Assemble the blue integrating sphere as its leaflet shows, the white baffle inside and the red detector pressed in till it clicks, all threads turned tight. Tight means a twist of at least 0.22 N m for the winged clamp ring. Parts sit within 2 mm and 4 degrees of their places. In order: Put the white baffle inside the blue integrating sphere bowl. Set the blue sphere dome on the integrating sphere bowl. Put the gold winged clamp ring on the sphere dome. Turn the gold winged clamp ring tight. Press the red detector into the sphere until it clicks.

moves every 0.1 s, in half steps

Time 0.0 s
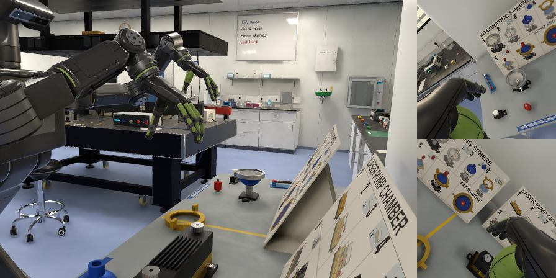C509 R483525438499600500599501483096t515488623i521606624m504606625r487607622l472604602e420508383 L492506555500600500401500516096t515512623i521394624m504394625r487393622l472396602e424504600

R498498498 L498498498
B501503500
B503510498
L498498500 B507519496
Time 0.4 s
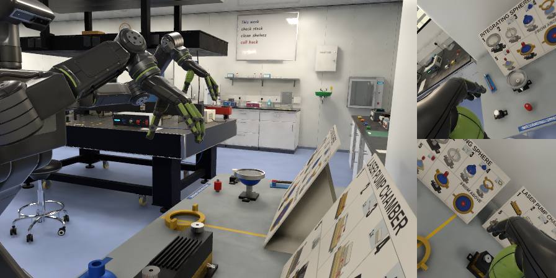C509 R484525439500600500599500483096t515488623i521606624m504606625r487607622l472604602e421508385 L493506556500600500401500516096t515512623i521394624m504394625r487393622l472396602e426504602

B510528494
B513537493
B516545492
B518551491
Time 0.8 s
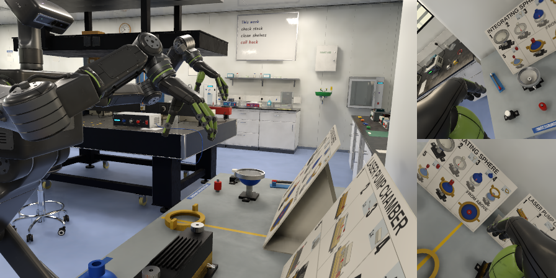C509 R492525452499600500598501481096t515488623i521606624m504606625r487607622l472604602e427508398 L504506569500600500402500518096t515512623i521394624m504394625r487393622l472396602e436504614

B519555490
B520558489
B521559489
B521559489
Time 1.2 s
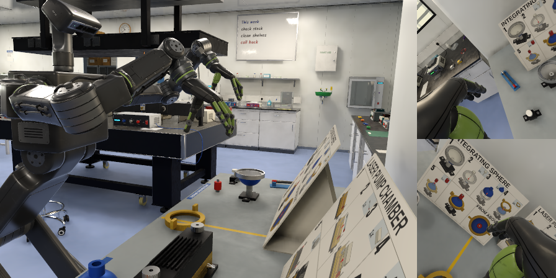C509 R504525472499600500597501478096t515488623i521606624m504606625r487607622l472604602e437508418 L519506588500600500402500522096t515512623i521394624m504394625r487393622l472396602e453504635

B520557489
B519554489
B517550490
B515543492
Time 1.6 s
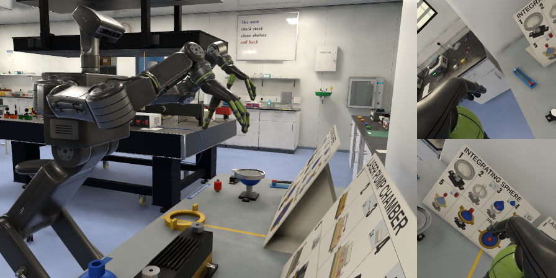C509 R515525488499600500597501475096t515488623i521606624m504606625r487607622l472604602e447508437 L534507604500600500403500525096t515512623i521394624m504394625r487393622l472396602e470504653

B513535494
B510527495
B506518497
B502508498
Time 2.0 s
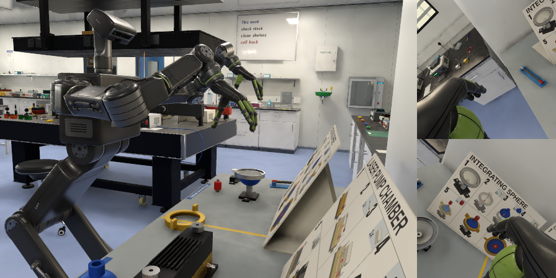C509 R521525496499600500596501473096t515488623i521606624m504606625r487607622l472604602e452508447 L541507612500600500403500526096t515512623i521394624m504394625r487393622l472396602e479504663

hold
hold
hold
hold
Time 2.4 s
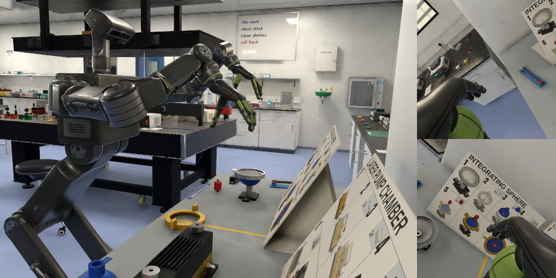C509 R520525495499600500596501473096t515488623i521606624m504606625r487607622l472604602e452508448 L541506610500600500403500526096t515512623i521394624m504394625r487393622l472396602e479504663

hold
hold
hold
hold
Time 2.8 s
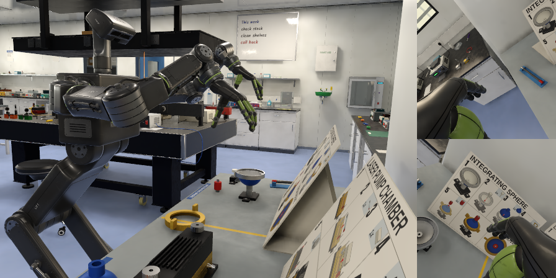C509 R521525496499600500596501473096t515488623i521606624m504606625r487607622l472604602e453508448 L541506611500600500403500526096t515512623i521394624m504394625r487393622l472396602e479504663

hold
R482506471500502500500t500503501i500497501m500496500r500497500l500498501 L491524477t500497501i500503501m500504500r500504500l500502501
R463514442500504500500t500512501i500488501m500488500r500488500l500491505 L487554458t500489501i500512501m500512500r500512500l500509505
R451520423500508500500m500488500r500488500l500492504 L481572443500502500500t500488501m500512500r500512500l500508504
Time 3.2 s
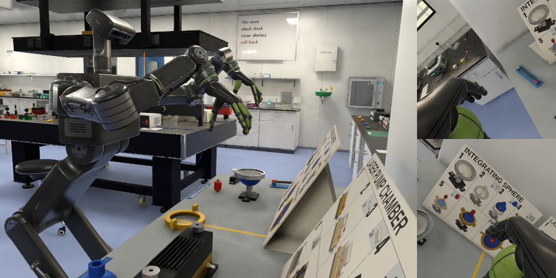C509 R516528488499600500596500471086t515496625i521596626m504598625r488598622l472599605e448510443 L539514605500600500403500526086t515504625i521404626m504402625r488402622l472401605e479507663

R445522414500512500500t500512500i500489500m500488500r500489500l501493503 L478578435500504500500t500488500i500511500m500512500r500512500l501507503
R444524412500514500500t500511500i500489500m500488500r500488500l501489503 L477582433500506500500t500489500i500511500m500512500r500512500l501511503
R445522414500514500500t500513500i500488500m500488500r500488500l500487502 L478582435t500488500i500512500m500512500r500512500l500513502
R445522416500514500500t500513500i500489500m500488500r500488500l499490500 L480582435500504500500t500488500i500511500m500512500r500512500l499510500
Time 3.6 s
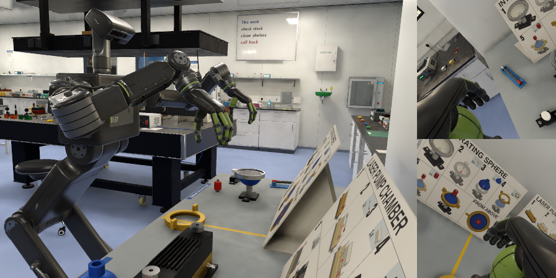C509 R504533469500600500592500461056t515511625i521582626m504583625r488583622l473582611e431513431 L535532591500600500404500529057t515490625i521418626m504417625r488417622l473418611e480513662

R445522414500514500500t500502500i500500499m500499500r500495500l499497499 L480584435500504500500t500489500i500511500m500512500r500512500l499506499
R447522413500514500500t501512498i500494499m500497499r500495500l500498499 L480584437500506500500t500491500i500505500m500505500r500505500l500501499
R447524413500514500500t500503500i500495500m500496500r500496500 L479584439t500498500i500505500m500504500r500504500l500504500e514532479
R445524414500514500500t500503500l500498500 L483586448498504500500t500497500
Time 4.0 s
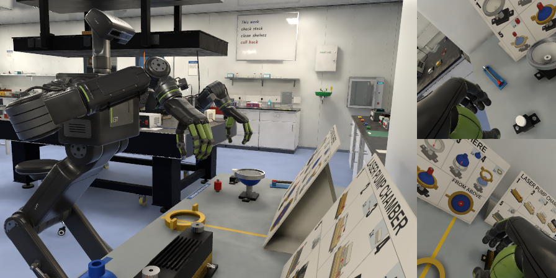C509 R492538450500600500588500452042t515519624i521576625m504577625r488576622l473578609e411514424 L531551578500600500406500533040t515481625i521426626m504426625r488426622l473423609e483521657

R445522416500514500500t500503500i500498500m500499500 L488584462498504500500t500497499i500504499m500503499
R445522418500514500500t501515497i500493499m500497499 L491576479500504500500t500498500i500501500m500501500
R445522418500514500500t500499500i500500501m500499500 L494562493
R445520416500514500500i500502500 L498536498i500499500
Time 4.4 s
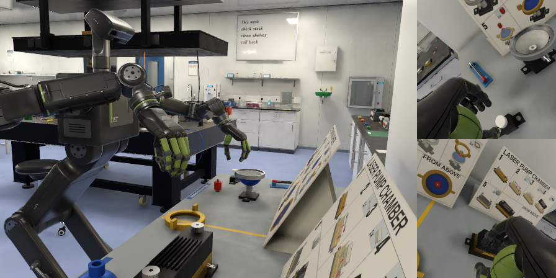C509 R480544432500600500582500443034t516524623i521573626m504575625r488576622l472578609e390511422 L529567573499600501406499535036t515479624i521428626m504428625r488427622l472425609e483528654

R447522415500514500500i500503500
R447522415500514500500
R445522416500514500500 L498498502
R445522416500516500500
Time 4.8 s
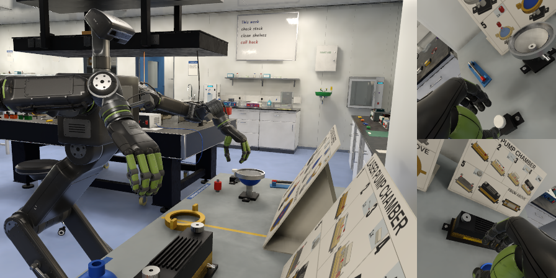C509 R468549413500600501576500435041t515519624i521575625m504575625r488576622l472578609e374505424 L529567573500600500406500535036t515479625i521428625m504428625r488427622l472425609e483529654

R445522416500514500500
R445522416498514500500
R448526419498514500500
R454536428500514498500
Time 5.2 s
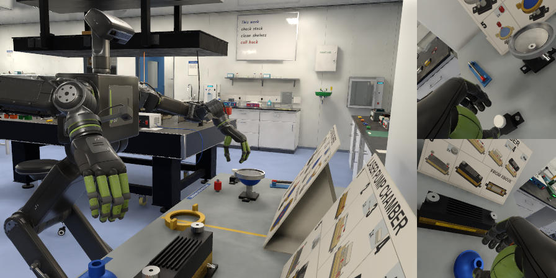C509 R456555395500600500568500427041t515519624i521575625m504575625r488576622l472578609e365499428 L529567573500600500406500535036t515479625i521428625m504428625r488427622l472425609e483529654

R463550442500514498500
R476556466498510500500
R492552490498506500500
R498530500
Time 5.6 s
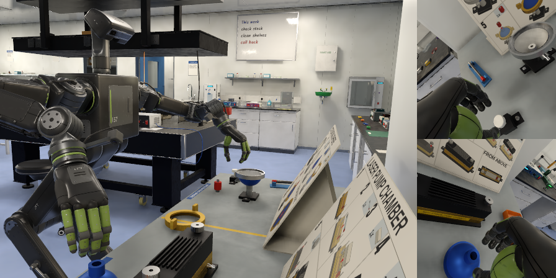C509 R452567389500600500564500423041t515519624i521575625m504575625r488576622l472578609e365499428 L529567573500600500406500535036t515479625i521428625m504428625r488427622l472425609e483529654

hold
R498498502500500500500
hold
hold
hold
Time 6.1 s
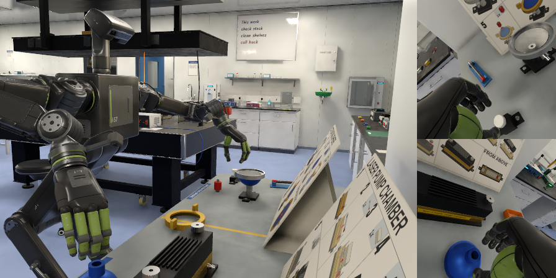C509 R452567389500600500564500423041t515519624i521575625m504575625r488576622l472578609e365499428 L529567573500600500406500535036t515479625i521428625m504428625r488427622l472425609e483529654

hold
R499494504 L499498504
R499492506
hold
L498498502
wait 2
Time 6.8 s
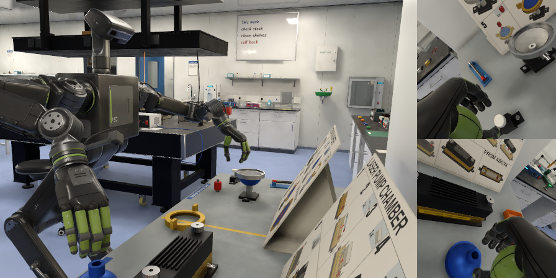C509 R452567389500600500564500423041t515519624i521575625m504575625r488576622l472578609e365499428 L529567573500600500406500535036t515479625i521428625m504428625r488427622l472425609e483529654

L499514504
L499530504
L499538504498500498500
L500538502
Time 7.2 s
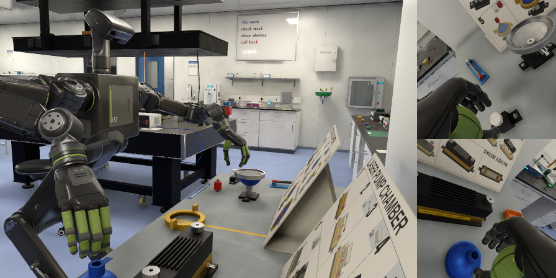C509 R452567389500600500564500423041t515519624i521575625m504575625r488576622l472578609e365499428 L529572574500600500406500535036t515479625i521428625m504428625r488427622l472425609e482531655

L500532502
L498522502
L498510502
hold
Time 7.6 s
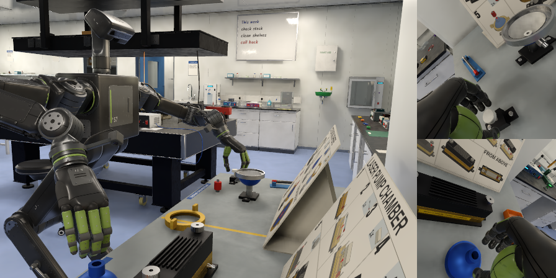C509 R452567389500600500564500423041t515519624i521575625m504575625r488576622l472578609e365499428 L529578574500600500406500535036t515479625i521428625m504428625r488427622l472425609e480533655

hold
hold
L498498500502500502500t500494500i500505500m500505500r500506500l500505500
Li500510500r500510500l500510500
L498498500500500500500t500495500i500504500m500505500r500505500l500505500
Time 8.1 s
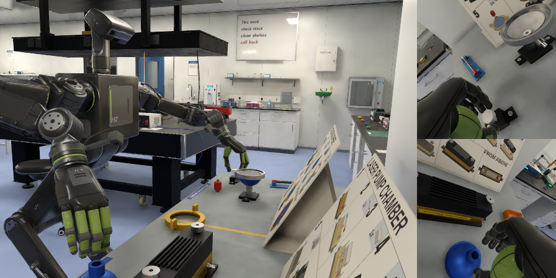C509 R452567389500600500564500423041t515519624i521575625m504575625r488576622l472578609e365499428 L529578573500600501406500535026t515474625i521435625m504432625r488434622l472432610e481533654

Lt500495500i500505500m500505500r500505500l500505500
Lt500495500m500505500
Lt500493498i500505499m500502499r500502500
Lt501486495i500508497m500503498r500504500l500505500
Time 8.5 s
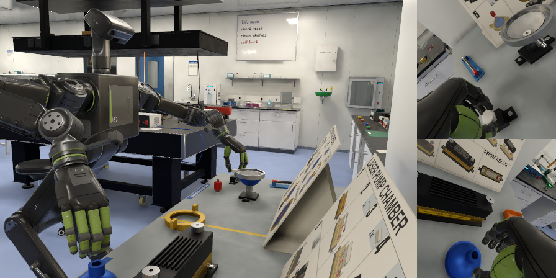C509 R452567389500600500564500423041t515519624i521575625m504575625r488576622l472578609e365499428 L529578573500600500406500535018t515470624i521437625m504436625r488437622l472435610e481533655

Lt501486495i500508497
Lt501488497m500504499r500503500
Lt501488497i499509498
Lt501487496
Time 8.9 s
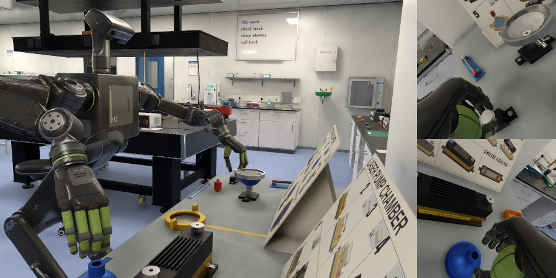C509 R452567389500600500564500423041t515519624i521575625m504575625r488576622l472578609e365499428 L529578573500600500406500535017t515468624i521437625m504436625r488441622l472439610e481533655

Li499510497m500505498r500501500
Lt501488496i499510497l500501500
Lt501490497i499509497r500501500
L499492504i500508498m501504499
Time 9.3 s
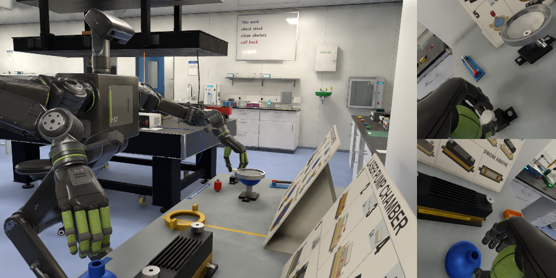C509 R452567389500600500564500423041t515519624i521575625m504575625r488576622l472578609e365499428 L529578573500600500406500535017t515468624i521437625m504436625r488442622l472440610e481533655

L499480504t501490498i500508498
L498464502
L500450502t501491498i499507498
L500440502t501492498i499506499m500503499
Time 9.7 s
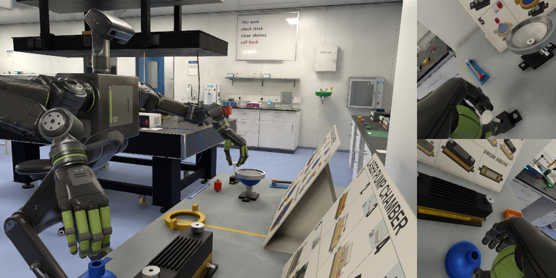C509 R452567389500600500564500423041t515519624i521575625m504575625r488576622l472578609e365499428 L529569574500600500406500535017t515469624i521437625m504436625r488442622l472440610e482531655

L498440502t501494498i499505498m500502499e512472497
L498460500t501495499i500504499m500501500
Lt501496499
hold
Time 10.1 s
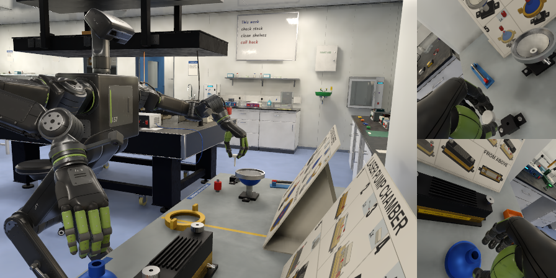C509 R452567389500600500564500423041t515519624i521575625m504575625r488576622l472578609e365499428 L529563573500600500406500535018t515470624i521437626m504436626r488442622l472440610e483527654

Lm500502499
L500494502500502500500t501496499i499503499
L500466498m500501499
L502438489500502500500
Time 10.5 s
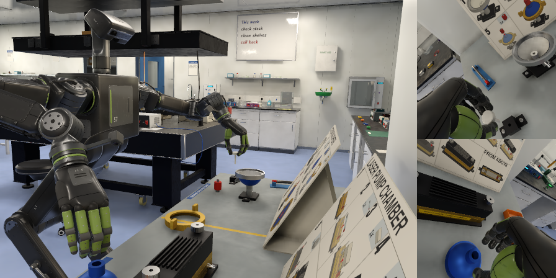C509 R452567389500600500564500423041t515519624i521575625m504575625r488576622l472578609e365499428 L529558573500600500407500536018t516470624i521437625m504436625r488442622l472440610e484526654

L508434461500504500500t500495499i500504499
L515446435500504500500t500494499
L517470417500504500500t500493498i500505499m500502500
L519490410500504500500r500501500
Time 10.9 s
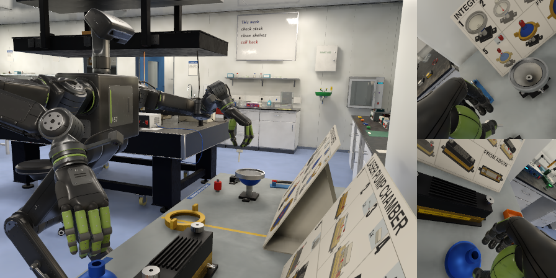C509 R452567389500600500564500423041t515519624i521575625m504575625r488576622l472578609e365499428 L532549558499600500408499539011t516465623i521441625m504437625r488442622l472440610e493523641

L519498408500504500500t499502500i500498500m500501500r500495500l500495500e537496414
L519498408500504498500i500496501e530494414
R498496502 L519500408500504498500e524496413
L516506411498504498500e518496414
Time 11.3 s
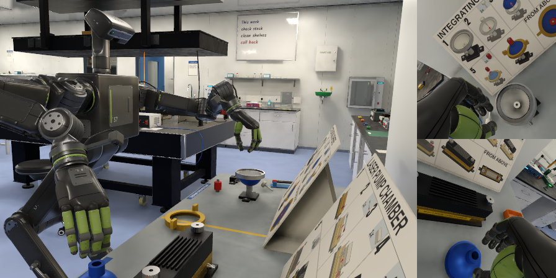C509 R452567389500600500564500423041t515519624i521575625m504575625r488576622l472578609e365499428 L537550537499600501409499542016t515468624i521438625m504438625r488437622l472436610e499522622

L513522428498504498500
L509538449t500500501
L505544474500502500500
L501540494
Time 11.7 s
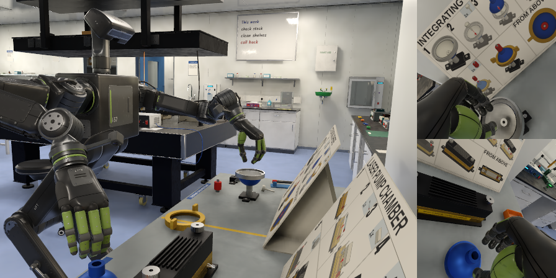C509 R452567389500600500564500423041t515519624i521575625m504575625r488576622l472578609e365499428 L539558527499600501410499543016t515469625i521438626m504438625r488437622l472435610e500525611

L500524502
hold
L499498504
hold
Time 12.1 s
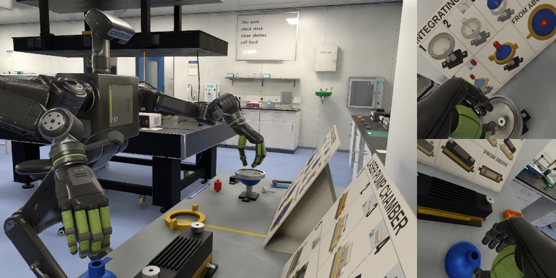C509 R452567389500600500564500423041t515519624i521575625m504575625r488576622l472578609e365499428 L539560527500600501410499544016t515469625i521438626m504438625r488437622l472435610e500527611

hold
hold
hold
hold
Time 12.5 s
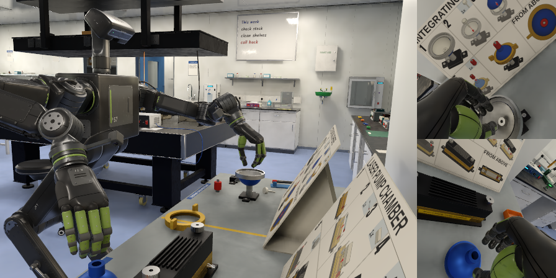C509 R452567389500600500564500423041t515519624i521575625m504575625r488576622l472578609e365499428 L539560527500600501410499544016t515469625i521438626m504438625r488437622l472435610e500527611

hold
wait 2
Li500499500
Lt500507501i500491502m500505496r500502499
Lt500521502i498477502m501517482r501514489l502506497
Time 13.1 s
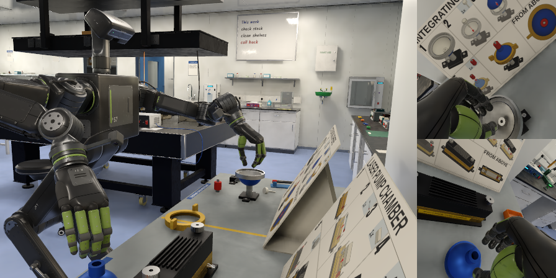C509 R452567389500600500564500423041t515519624i521575625m504575625r488576622l472578609e365499428 L539560527500600501410499544018t515470625i521435626m504439624r488438622l472435610e500527611

Lt500533501i496466500m501517466r502523471l507523483
Lt501532498i495468496m501512461r502518457l507525467
Lt500523496i498481496m501504474r501506461l506516460
Lt500512497i498493498m501498488r500499477l501503471
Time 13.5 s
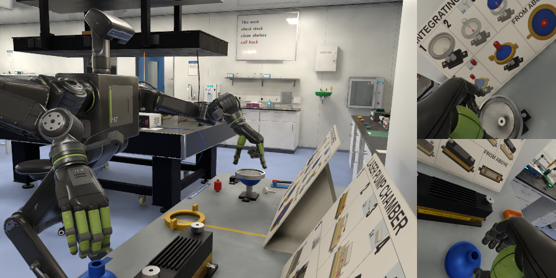C509 R452567389500600500564500423041t515519624i521575625m504575625r488576622l472578609e365499428 L539560527500600501410499543064t515507625i516398625m506458581r490461576l480462575e500527611

Li499497499m500499493r500500494l500499487
Lr500500498l499498495
L503498505500504500500t500491501i499507501r500500498l500499497
L522496516498516500500t500489501i499511501
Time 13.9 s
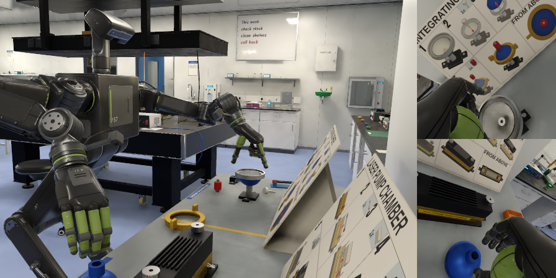C509 R452567389500600500564500423041t515519624i521575625m504575625r488576622l472578609e365499428 L539560527500600501411499545068t515509624i515397625m506457574r490460568l479461561e500527611

L538496525498526500500t500487500i500513500
L544496532498530500500t500490496i500513492
L544496532498530498500t500489489i500514484
L545494529500530498500t501488484i501511485
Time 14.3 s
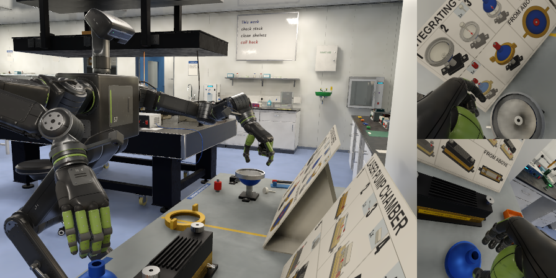C509 R452567389500600500564500423041t515519624i521575625m504575625r488576622l472578609e365499428 L548560533500600500422500562040t515492620i515418617m506457574r490460567l479461560e499526617

L545496527500532500500t501490487i502509491
L543502530498532500500t501487492i502510497
L538512526498530498500t501490497i502511499
L527528521498530498500t501489499i500505500
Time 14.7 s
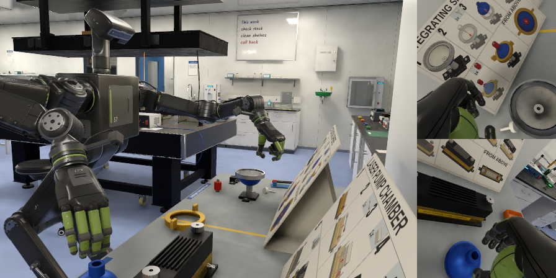C509 R452567389500600500564500423041t515519624i521575625m504575625r488576622l472578609e365499428 L558561538499600500438500579018t517477606i517431608m506457574r490460567l479461560e500525617

L515542513498530498500i500505500
L505548505500526498500t500495500
L500552502500520500500t500505500i501504499r500500499
L498552502500510500500i500501500
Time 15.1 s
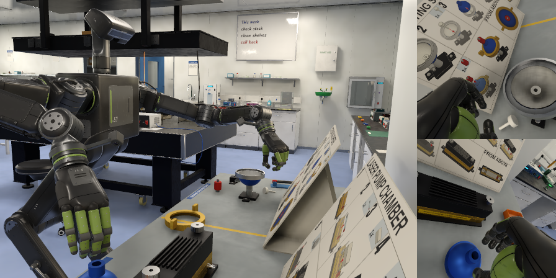C509 R452567389500600500564500423041t515519624i521575625m504575625r488576622l472578609e365499428 L560571539500600500454500589010t517471606i518436608m506457574r490460566l479461560e499530615

L497550503t500499500i500501500e495518497
L498544502t500496500
L499536504t500496500
L498518500t500497499i500504499
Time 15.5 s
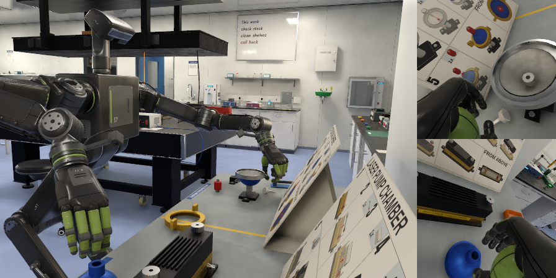C509 R452567389500600500564500423041t515519624i521575625m504575625r488576622l472578609e365499428 L560581540499600500456500590010t517471606i518436608m506457574r490460566l479461560e498534614

Lt500501500i500501500
Lt500498499i500502499
Lt500499500i500498500
L499498504
Li500499501
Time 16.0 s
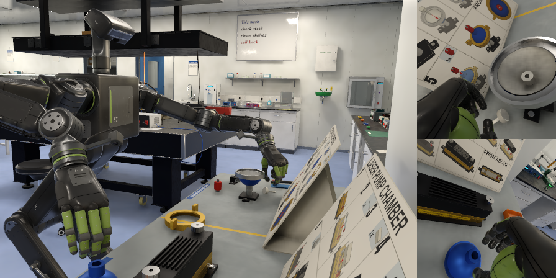C509 R452567389500600500564500423041t515519624i521575625m504575625r488576622l472578609e365499428 L560582540500600500455500590007t517469606i518437607m506457574r490460566l479461560e497534614

L499498504
hold
hold
L497522503500504500500
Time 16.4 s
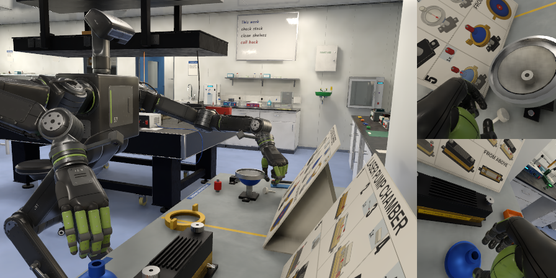C509 R452567389500600500564500423041t515519624i521575625m504575625r488576622l472578609e365499428 L560582540500600500456500590007t517469606i518437608m506457574r490460566l479461560e497534614

L495544503500506500500
L495548503500504500500
L498534502
L498518500
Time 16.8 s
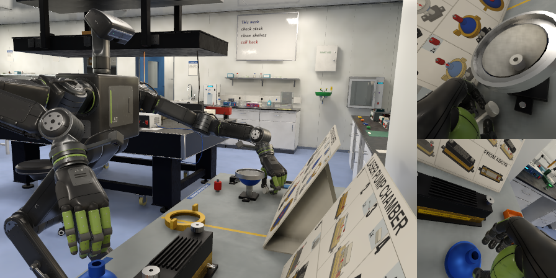C509 R452567389500600500564500423041t515519624i521575625m504575625r488576622l472578609e365499428 L560592540500600500458500591007t517469606i518437608m506457574r490460566l479461560e496538613

hold
hold
Lt500495500i500505500
hold
Li500505499
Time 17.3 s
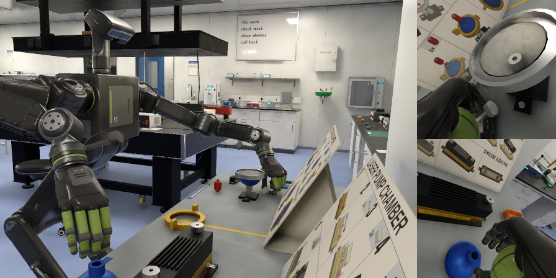C509 R452567389500600500564500423041t515519624i521575625m504575625r488576622l472578609e365499428 L559592540500600500458500591002t517466606i518440608m506457574r490460566l479461560e496538612

Li501505499
Li500505500
Lt500499500i500505500
Lt500498500i500505500
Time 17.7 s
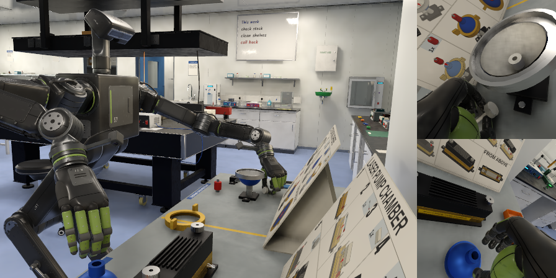C509 R452567389500600500564500423041t515519624i521575625m504575625r488576622l472578609e365499428 L559592540500600500458500591000t517464606i519445608m506457574r490460566l479461560e496538612

Lt500501500i500501499
Lt501499498i501502498m500500499r500500499l500500499
Lt501497498i501503498m500500497r500500497l500500497
Lt501496498m500500497
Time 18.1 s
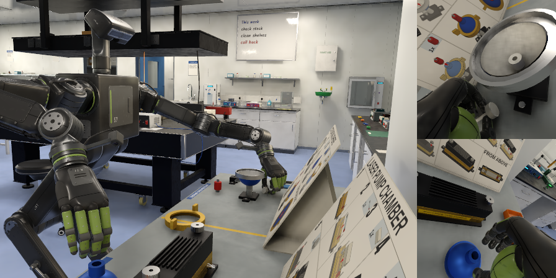C509 R452567389500600500564500423041t515519624i521575625m504575625r488576622l472578609e365499428 L560592540500600500458500591000t518464606i519446607m506457572r490460565l479461558e496538612

Li500503499m500500497r500500497l501500497
L498498502m500500497r500500497
Lm500500497l501499498
Lm500500497r500500497l500500498
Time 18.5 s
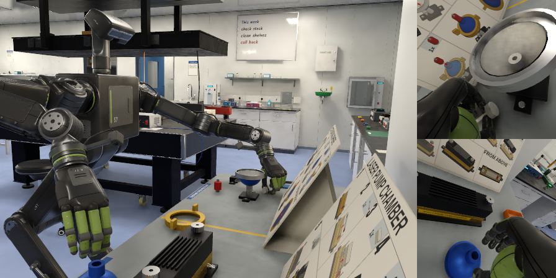C509 R452567389500600500564500423041t515519624i521575625m504575625r488576622l472578609e365499428 L560592540500600500458500591000t518464605i519447608m506457568r490460561l479460555e496538612

hold
Li501503498m500499498r500499498l500499498
hold
L498498500
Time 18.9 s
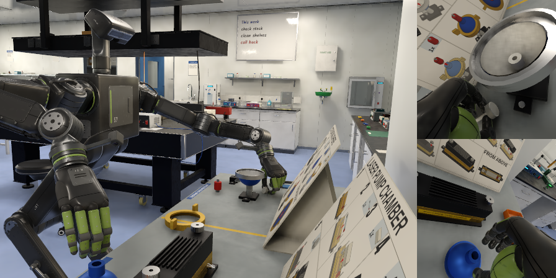C509 R452567389500600500564500423041t515519624i521575625m504575625r488576622l472578609e365499428 L560592540500600500458500591000t518464605i519447607m506456566r490459558l479459553e496538612

Li500503499m500500499r500499499
hold
hold
L500490502
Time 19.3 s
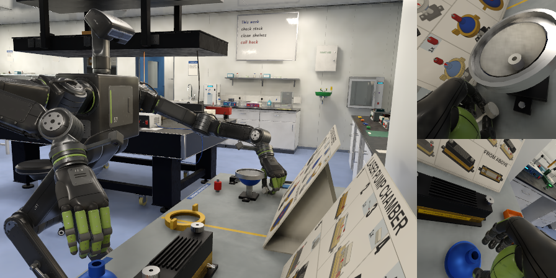C509 R452567389500600500564500423041t515519624i521575625m504575625r488576622l472578609e365499428 L559592540500600500458500591000t518464605i519447608m506456565r490459558l479459553e496538612

L500484502
L498480502
L498480502
L498480502
